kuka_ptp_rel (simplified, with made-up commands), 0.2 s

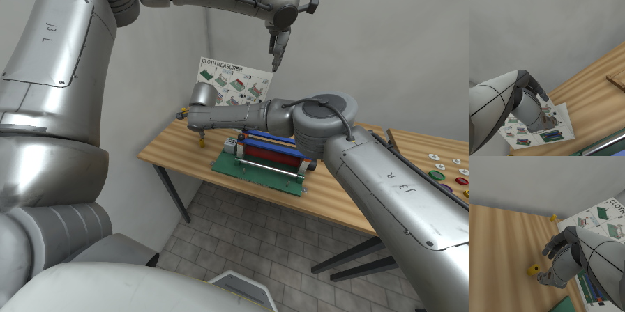R joints 99 -7 -90 62 68 -49 57, 603 370 89, 0 -1 -100, 71 71 -1, 39, tips 14 23 134, 25 79 135, 7 79 136, -11 44 72. L joints 116 49 -99 90 86 -63 68, 765 108 342, 0 0 -100, -100 -1 0, 24, tips 14 -23 134, 16 -79 136, 7 -47 80, -11 -43 71. Torso joints 692. Base. Camera 131 30 540, 63 24 -73, 35 -94 0

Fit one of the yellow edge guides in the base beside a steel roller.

R: PTP_REL {A1 -2.19, A2 -0.82, A3 -1.24, A4 -0.87, A5 -2.44, A6 1.62, A7 1.00}
R: GRIP(39.5)
L: PTP_REL {A1 -0.02, A2 -0.08, A3 0.00, A4 -0.11, A5 0.03, A6 0.00, A7 -0.05}
L: GRIP(23.7)
